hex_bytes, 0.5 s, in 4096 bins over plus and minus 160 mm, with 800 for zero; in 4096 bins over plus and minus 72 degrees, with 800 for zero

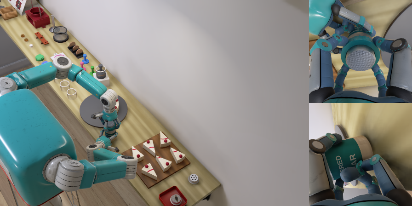R -152 1606 1256, 29 47 84, -78 62 -8, 16, tips 0 -49 123, -14 0 91, 0 -19 72, -49 0 128. L -148 1519 1274, 0 100 0, -94 0 35, 60, tips 0 36 123, 36 0 123, 0 -37 123, -37 0 123. Camera 1626, 5 72 69, 100 -6 0

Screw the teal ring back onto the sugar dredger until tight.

800800800800800800FDF80080080080080080080080080080080080080080080080080080066C80095C841A1285A8AC8005F489F5EB85A8AA
